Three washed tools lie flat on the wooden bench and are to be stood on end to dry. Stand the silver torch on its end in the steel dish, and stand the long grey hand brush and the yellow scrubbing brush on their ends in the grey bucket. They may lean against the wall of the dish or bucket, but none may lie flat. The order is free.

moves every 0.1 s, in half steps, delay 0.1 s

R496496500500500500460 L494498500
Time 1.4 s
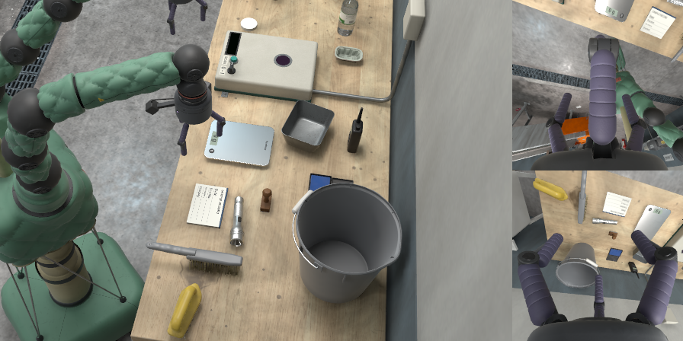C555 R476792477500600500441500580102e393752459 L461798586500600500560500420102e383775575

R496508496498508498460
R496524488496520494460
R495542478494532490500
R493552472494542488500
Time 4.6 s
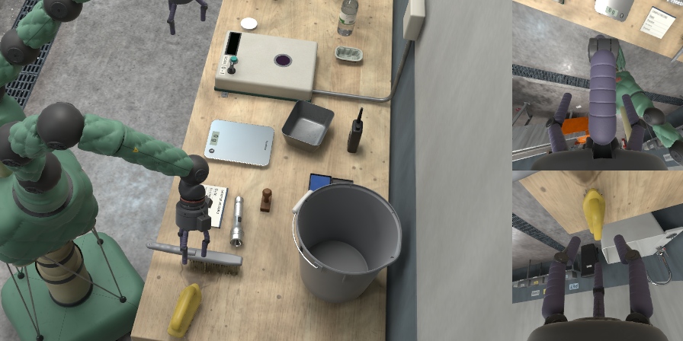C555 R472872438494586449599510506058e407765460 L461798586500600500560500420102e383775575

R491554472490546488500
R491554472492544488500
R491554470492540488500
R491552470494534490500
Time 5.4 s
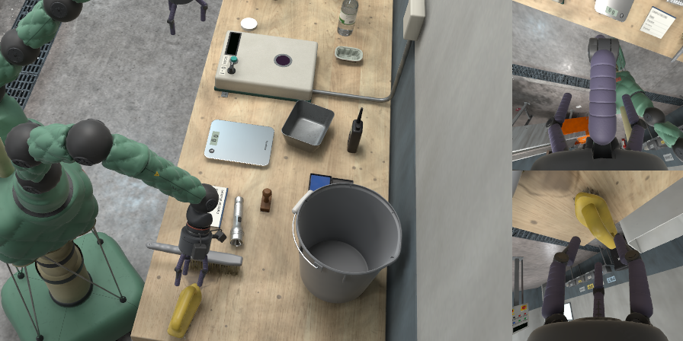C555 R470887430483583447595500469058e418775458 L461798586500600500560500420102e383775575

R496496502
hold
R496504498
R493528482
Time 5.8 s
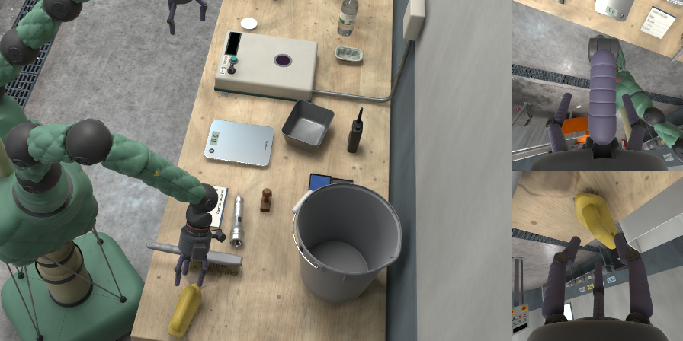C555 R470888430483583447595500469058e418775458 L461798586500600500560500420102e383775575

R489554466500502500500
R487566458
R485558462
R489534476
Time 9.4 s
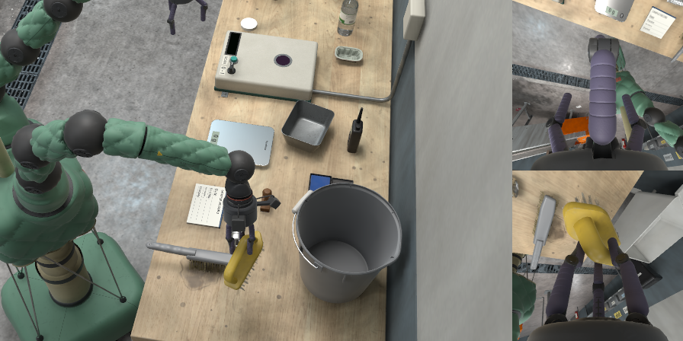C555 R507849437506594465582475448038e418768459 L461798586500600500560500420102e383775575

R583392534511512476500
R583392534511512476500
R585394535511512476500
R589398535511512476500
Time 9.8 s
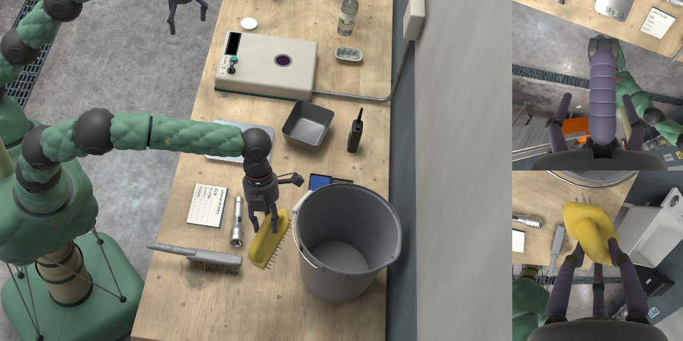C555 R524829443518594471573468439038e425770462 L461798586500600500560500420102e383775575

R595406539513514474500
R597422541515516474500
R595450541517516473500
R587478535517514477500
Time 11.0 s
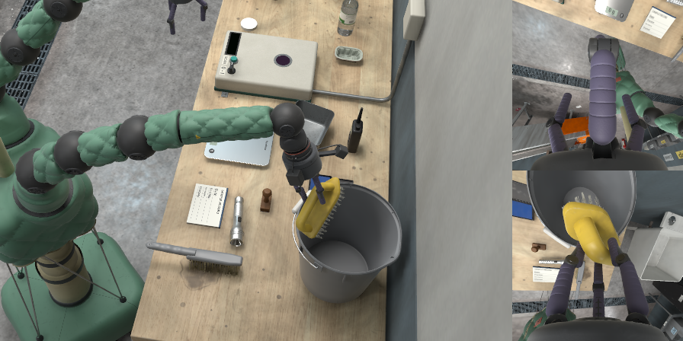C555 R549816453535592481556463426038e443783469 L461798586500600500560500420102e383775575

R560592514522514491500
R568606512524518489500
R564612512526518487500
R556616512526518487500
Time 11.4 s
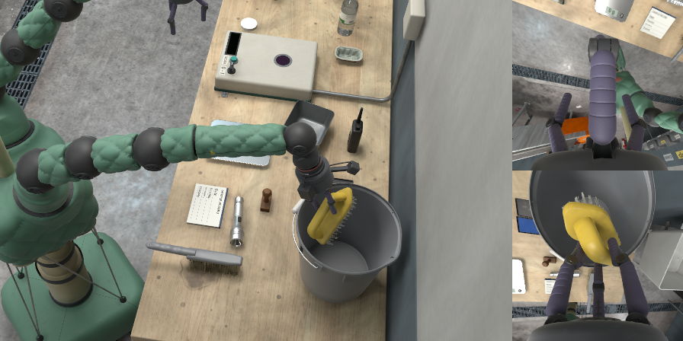C555 R562834455539592491546472416037e453798469 L461798586500600500560500420102e383775575

R548618515526518485500
R544622513526520485500
R544622513526520485500
R544624513526520485500
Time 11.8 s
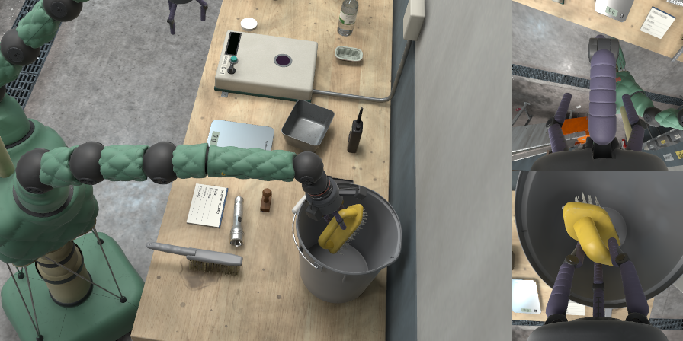C555 R571855457545589500534483408037e456808467 L461798586500600500560500420102e382775575

R544620513524518485500
R540614511524518487500
R528602505522516489500
R516588500518512491500
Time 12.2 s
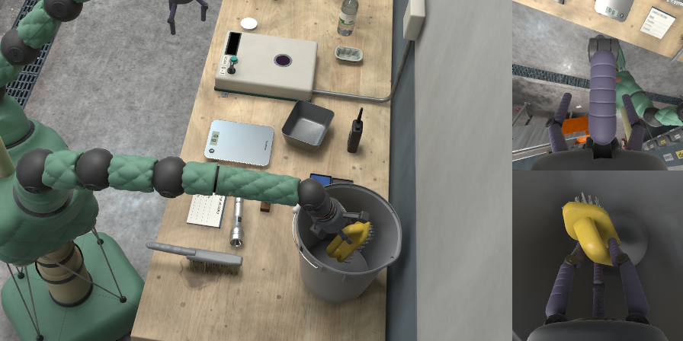C555 R579877459551586507524494403037e460823466 L461798586500600500560500420102e382775575

R506566496514508494500
R498548496508506498500
R496526500
hold
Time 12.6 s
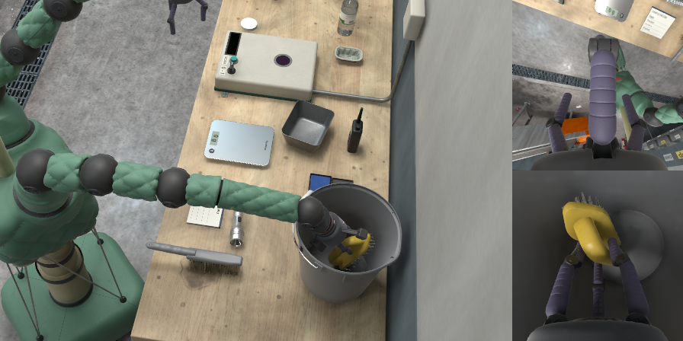C555 R581887458553584510519500402037e461830465 L461798586500600500560500420102e382775575

hold
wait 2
R492498500500500500527
hold
hold
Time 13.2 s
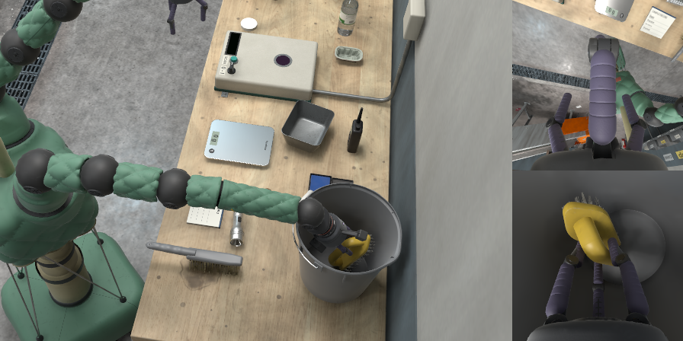C555 R581887458554584510519500402038e461830465 L461798586500600500560500420102e382775575

hold
hold
hold
hold
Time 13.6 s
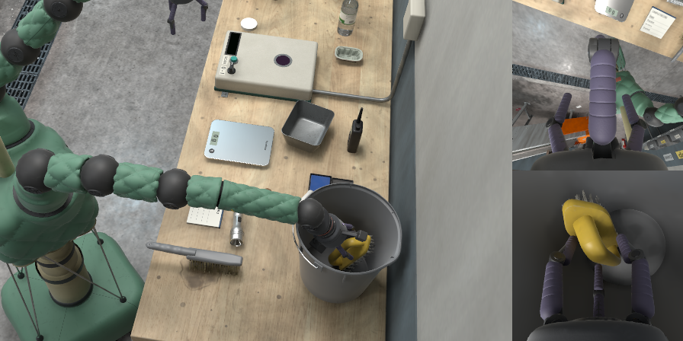C555 R581888458553584510519500402065e461830465 L461798586500600500560500420102e382775575

hold
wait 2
R490496502
R488494502
hold
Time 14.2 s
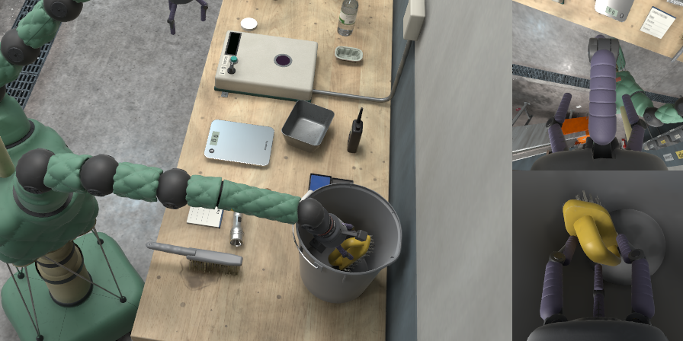C555 R581888458553584510519500402065e461830465 L461798586500600500560500420102e382775575

hold
hold
hold
R486468498
R478438499500498500500
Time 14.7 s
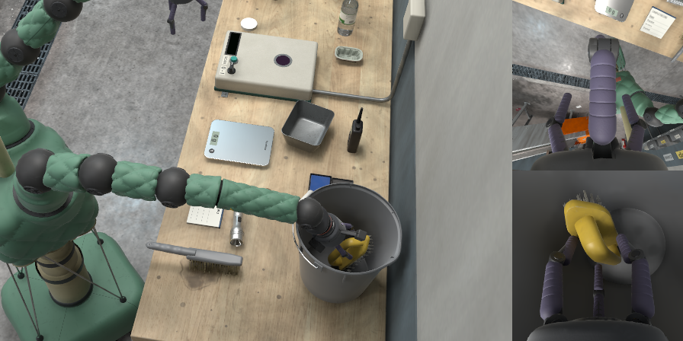C555 R580887458553584510519500402065e460828465 L461798586500600500560500420102e382775575

R472400505496494498500
R470384517490486500500
R471374529484478500500
R469372535480470505500
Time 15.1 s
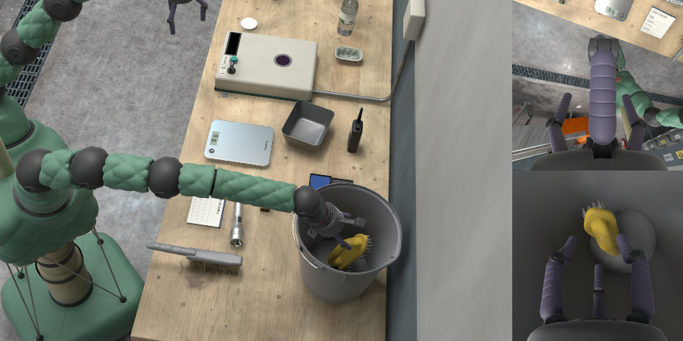C555 R576869460553584510526495403065e456812465 L461798586500600500560500420102e382775575

R461374531480466507500
R449376528480464509500
R433382526482464511500
R419392530484464512500
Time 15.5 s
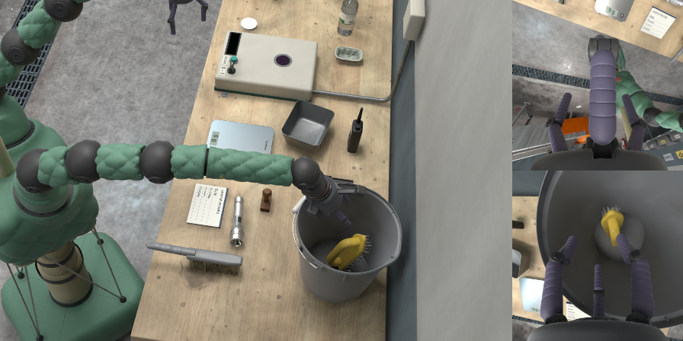C555 R569849465547587510545486412065e452800467 L461798586500600500560500420102e383775575

R405418539484464516500
R395448551485462518500
R390486563483462521500
R388512569483462521500
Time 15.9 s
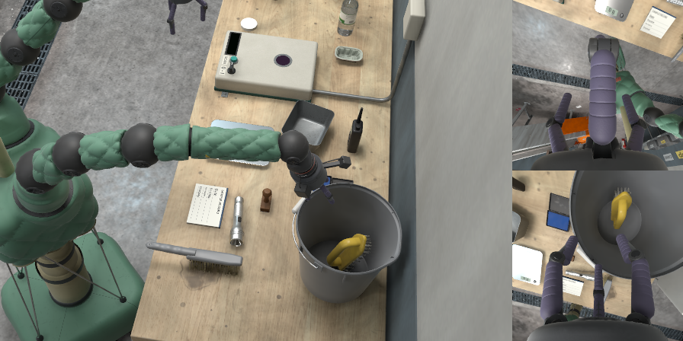C555 R553838473537592511564483425065e442785467 L461798586500600500560500420102e383775575

R390540569485462520500
R396558565485464520493
R402574561487464518500
R408584555485466518500
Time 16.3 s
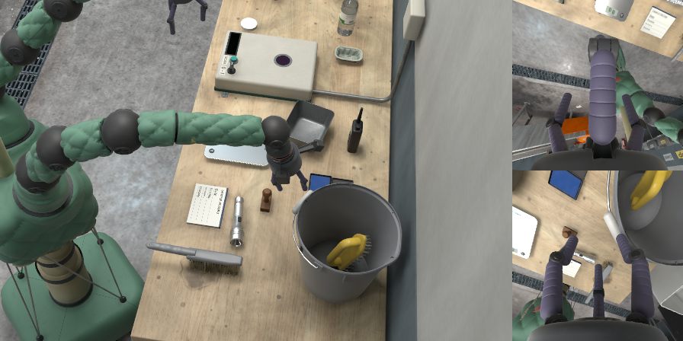C555 R535847485524597508581485443065e434777469 L461798586500600500560500420102e383775575

R411590551486466516500
R415594549486466516500e493516518
R421598544486466516500e501522520
R425600542486466516500
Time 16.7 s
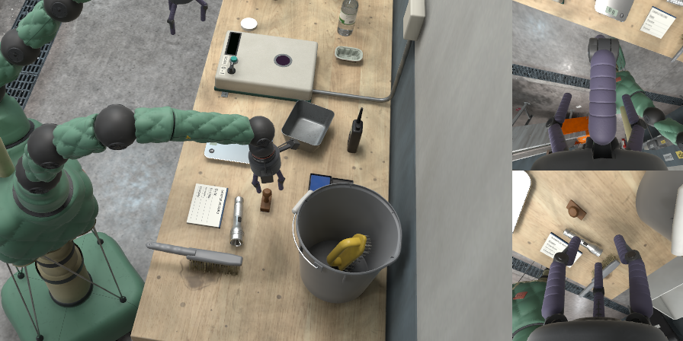C555 R521864493513599503592489462058e431778472 L461798586500600500560500420102e383775575

R425602542486466516500
R427602542486466514500
R429600542486468514500
R433594540486470512500
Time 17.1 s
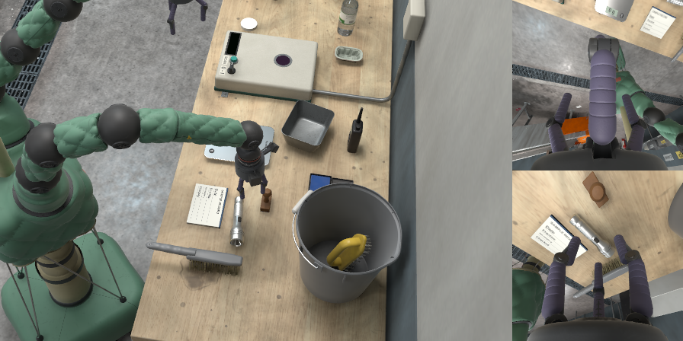C555 R509882500504600497598495482058e432781475 L461798586500600500560500420102e383775575

R445586532488474510500
R457574521492480506500
R474548511
R486522504
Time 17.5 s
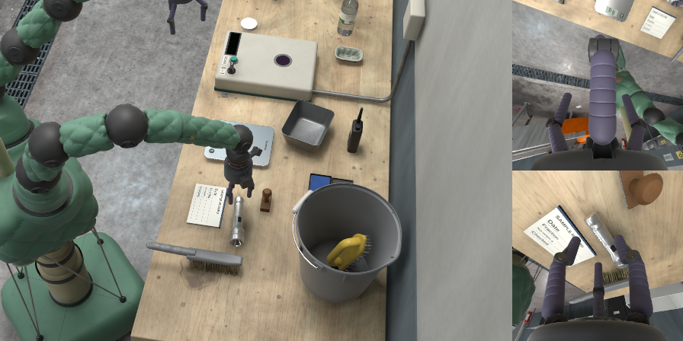C555 R502896504500600492600500495058e435786479 L461798586500600500560500420102e383775575

hold
R496496500500500500500
hold
hold
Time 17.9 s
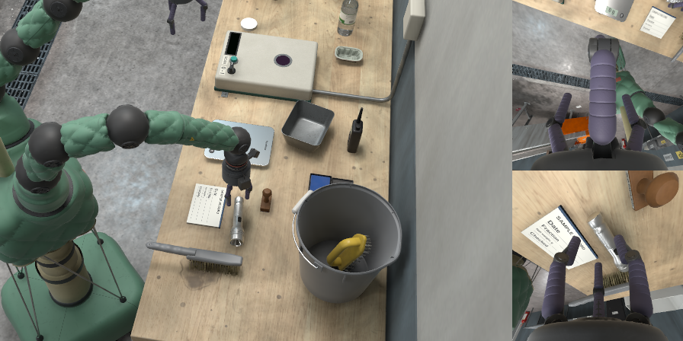C555 R501896505500600492600500495058e435786479 L461798586500600500560500420102e383775575

R500532492
R502566486500498500500
R500586484
R502576488
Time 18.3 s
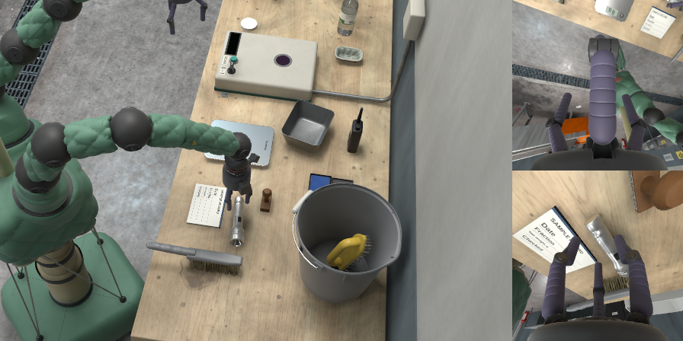C555 R502905503499600492600500496058e438791479 L461798586500600500560500420102e383775575

R498546494
R496520498
hold
R496496500500500500474
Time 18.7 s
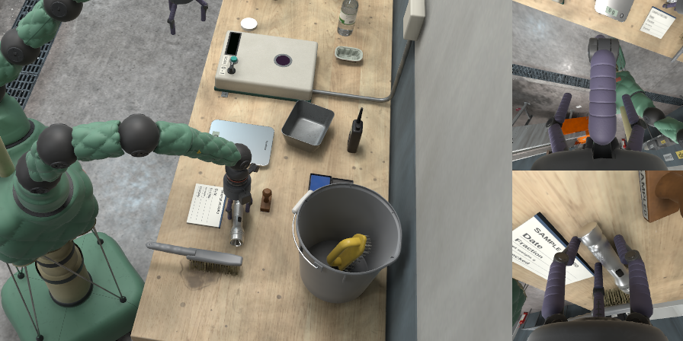C555 R502912502500600492600500496058e440795479 L461798586500600500560500420102e382775575

hold
R498496500
hold
hold
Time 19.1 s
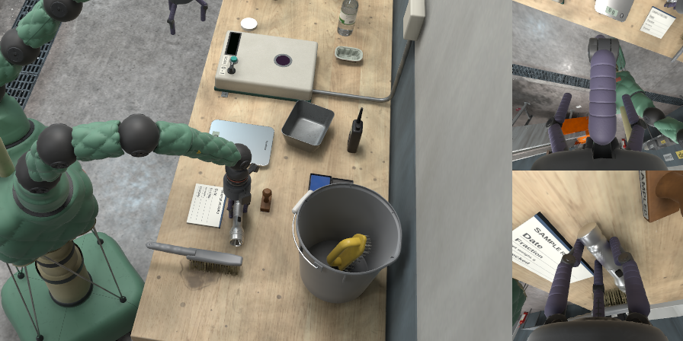C555 R502912502499600492600500496043e440795479 L461798586500600500560500420102e383775575

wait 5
R500496500
R502496500
hold
hold
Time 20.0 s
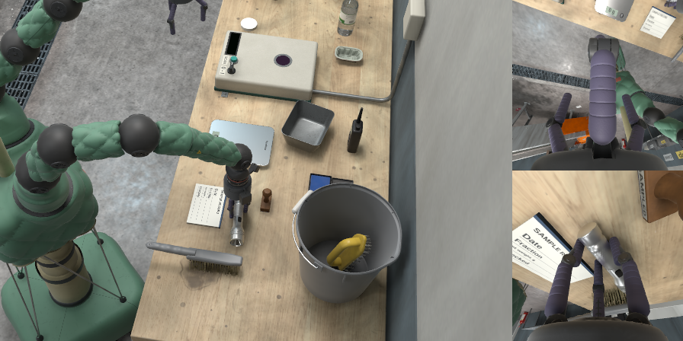C555 R503912502499600492600500496043e441795479 L461798586500600500560500420102e383775575

hold
hold
R492464498506502496500
R488430500516504494500
R488396506528508491500
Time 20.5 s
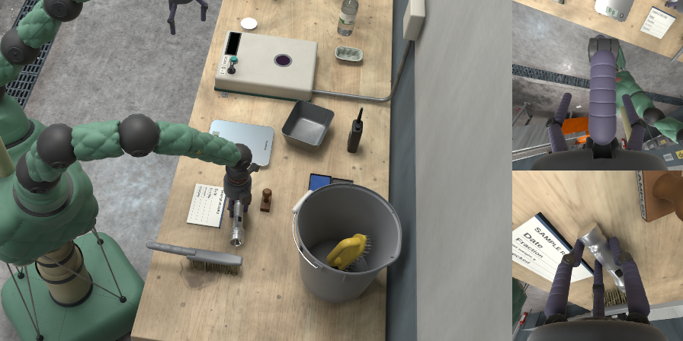C555 R502908502501600495600499495043e438791478 L461798586500600500560500420102e383775575

R493384520536510491500
R507384542542512489500
R526390565544512489500
R542398583544510487500
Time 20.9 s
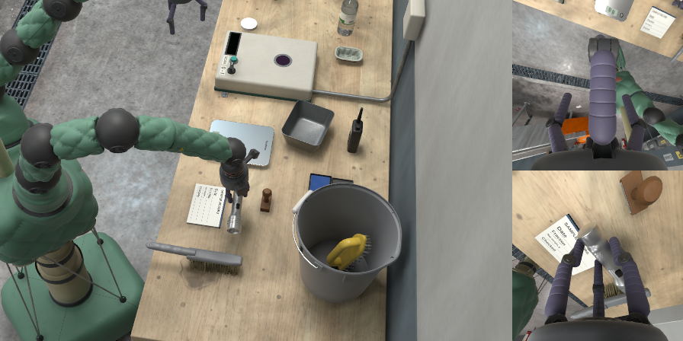C555 R502891506507599514599495488043e431782473 L461798586500600500560500420102e382775575

R553406596542508487500
R559410602542508487500
R563414604544508487500
R563422604546508487500
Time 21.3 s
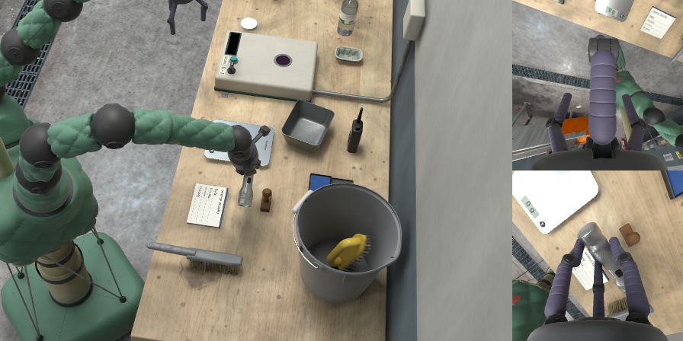C555 R513875524516590540598491481043e429779473 L461798586500600500560500420102e383775575

R563428604546508487500
R565440602546508487500
R567448600548508485500
R571458600548508485500
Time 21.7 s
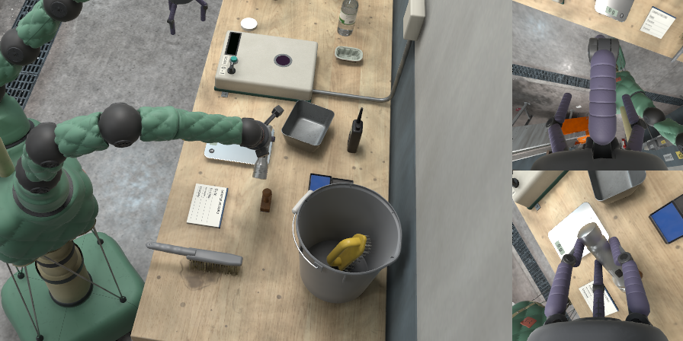C555 R523865539523577559596490475043e432781476 L461798586500600500560500420102e383775575

R573466602548508485500
R577474604548508487500
R577480604548508487500
R577488602546508487500
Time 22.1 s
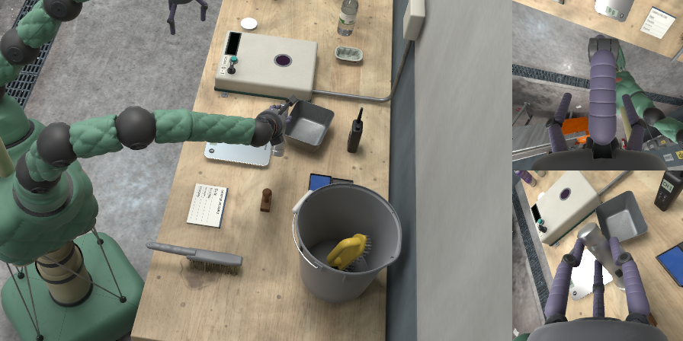C555 R536861556531556577594491468043e439790481 L461798586500600500560500420102e382775575

R573498596546508485500
R562510580542508487500
R550520563538508489500
R531514539526506493500
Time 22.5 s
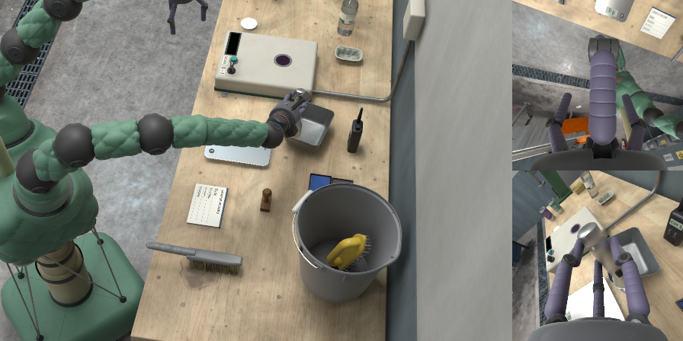C555 R549862572538533586592493462043e448806489 L461798586500600500560500420102e382775575

hold
R500496506
hold
hold
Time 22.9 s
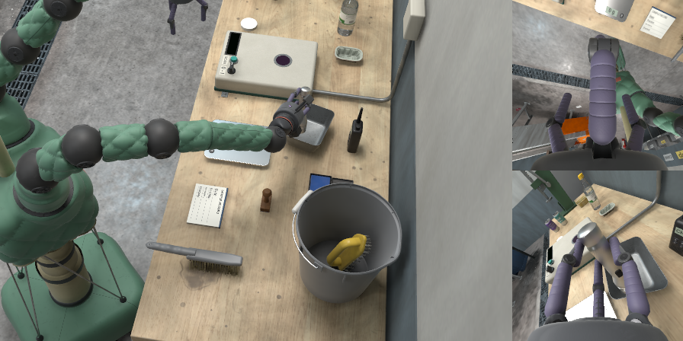C555 R552863575540525588591495460043e450814493 L461798586500600500560500420102e382775575

hold
R508522510508502498500
R519546517518504495500
R525572523524506495500
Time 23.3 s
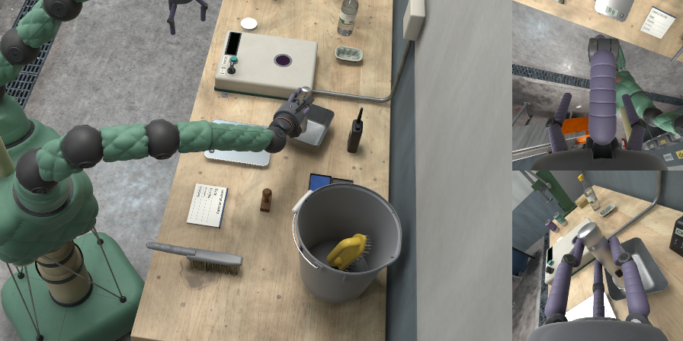C555 R553865576541523588591495459043e451815493 L461798586500600500560500420102e382775575

R525576521526506495500e517634534
R518568515524506495500e511624530
R510558510520506495500
R504544508514504496500
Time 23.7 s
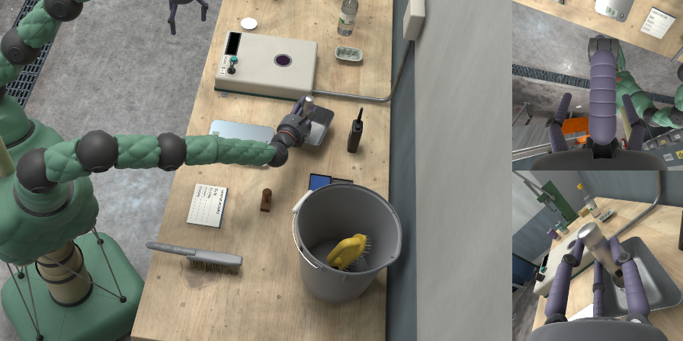C555 R558880579544507589590499456043e454839499 L461798586500600500560500420102e382775575

R502532506
R498518504
R498504502
hold
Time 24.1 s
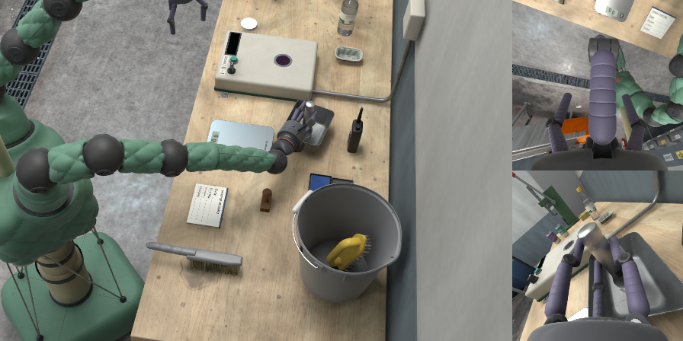C555 R558885580545504589589500455043e454845500 L461798586500600500560500420102e382775575

hold
hold
R496496500500500500520
hold
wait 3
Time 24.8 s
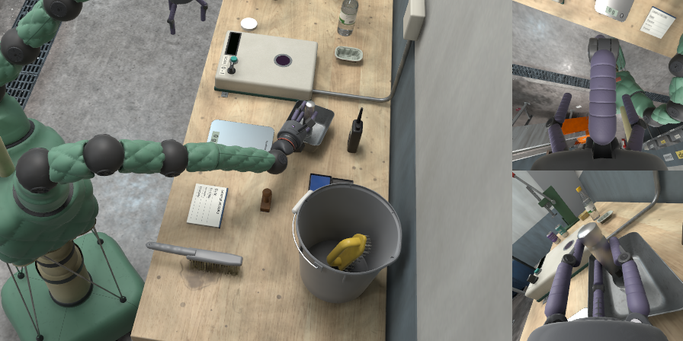C555 R558884580545504589589500455050e455846500 L461798586500600500560500420102e382775575

hold
hold
hold
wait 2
R481486475
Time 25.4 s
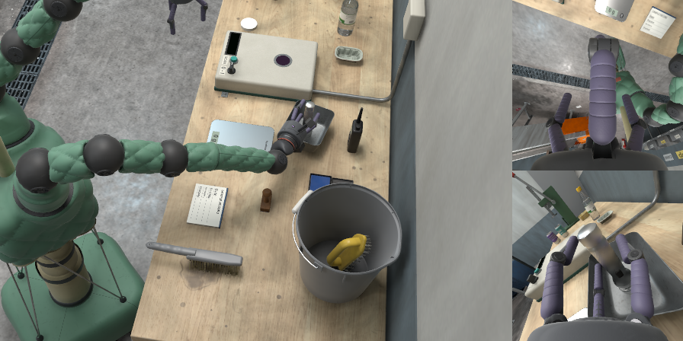C555 R558885580545504589589500455063e455846501 L461798586500600500560500420102e382775575

R466476449498500498500
R448466426490494494500
R432462424478486489500
R424464426468480485500
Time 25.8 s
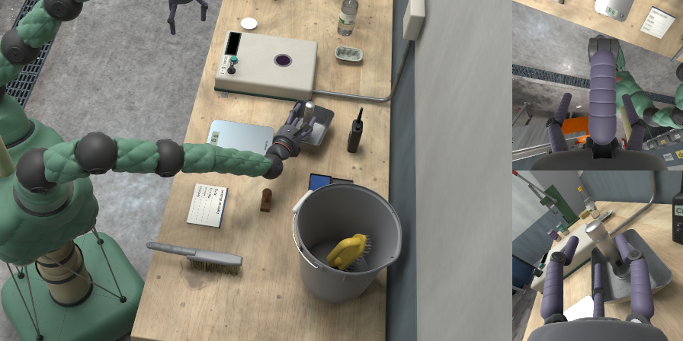C555 R552881570543507590590495457063e451834492 L461798586500600500560500420102e382775575

R420470432463478483500
R420478434461476483500
R420484434461474483500
R420490430461474481500
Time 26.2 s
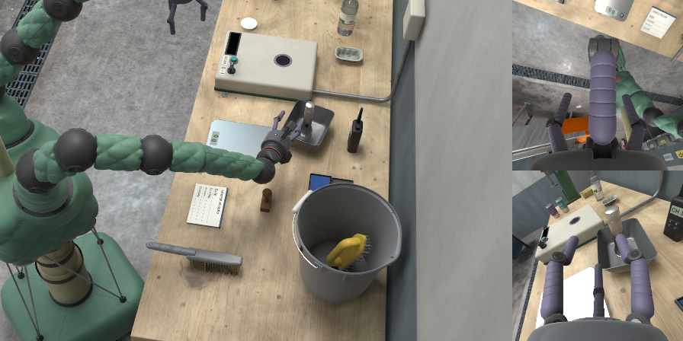C555 R540877560535521591593480469063e447821485 L461798586500600500560500420102e382775575

R418496426461474481500
R416500424461474481500
R414502423461474481500e453444463
R414506423461476481500
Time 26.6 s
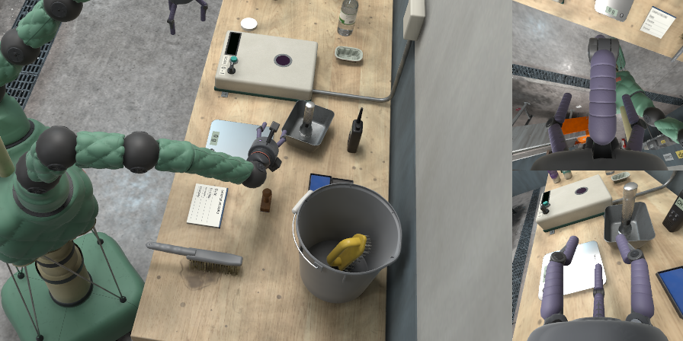C555 R526877546524540588593463491063e437806475 L461798586500600500560500420102e383775575

R416506422461476481500
R418504422461474481500
R418502422461474483500
R418502422461474483500
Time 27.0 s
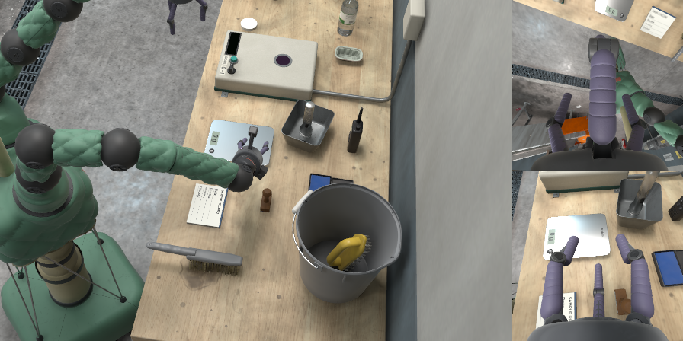C555 R512878533518556581587453513063e428796470 L461798586500600500560500420102e383775575

R418502422461476481500
R418502422461476481500
R420500424461476481500
R420500424461476481500
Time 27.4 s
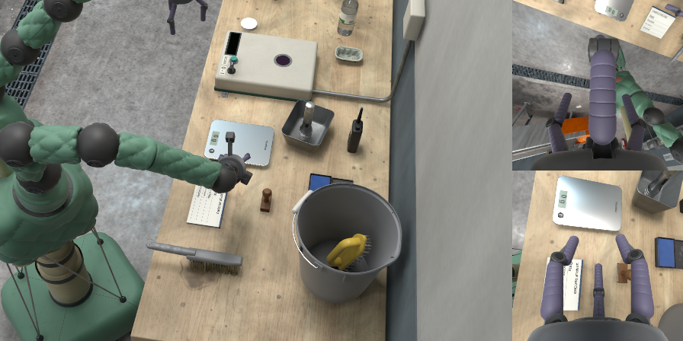C555 R499879519515571569579449535063e416787467 L461798586500600500560500420102e383775575

R424502426461476483500
R444500448472482489500
R469498471e492474492
Re516472492
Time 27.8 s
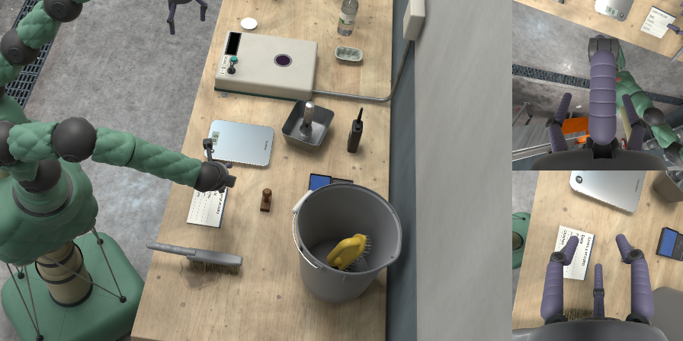C555 R489879510515580558570451552063e408781465 L461798586500600500560500420102e383776575

Re528472491
R498498500500500500500e528474491
Re526474491
Re526474491
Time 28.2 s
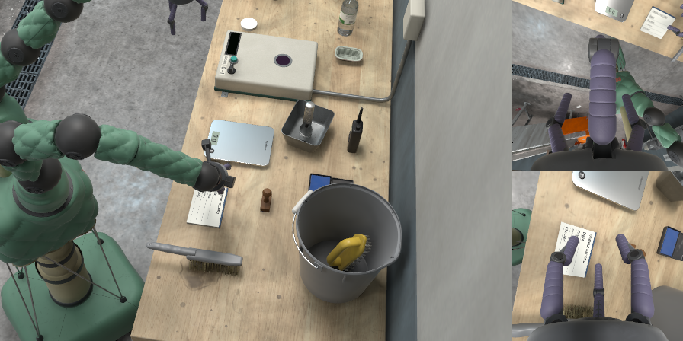C555 R489879509514581557570451552063e411777463 L461798586500600500560500420102e383776575

Re526480493
R492496496496498498500e518476493
R469498473486492492500
R444498448476484487500
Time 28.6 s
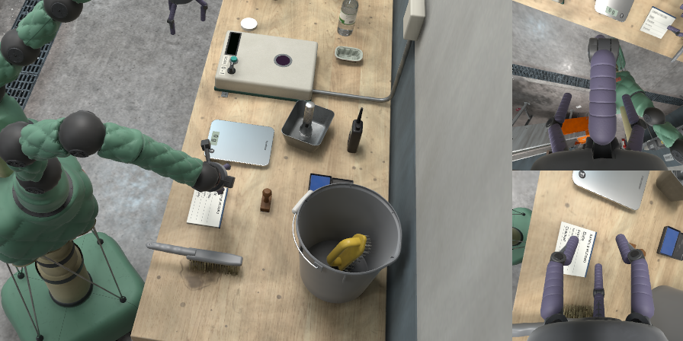C555 R488879509514581556569451553063e414773462 L461798586500600500560500420102e383776575

R426500428467478483500
R420500422463476481500
R420502422461476481500
R422500422461478481500
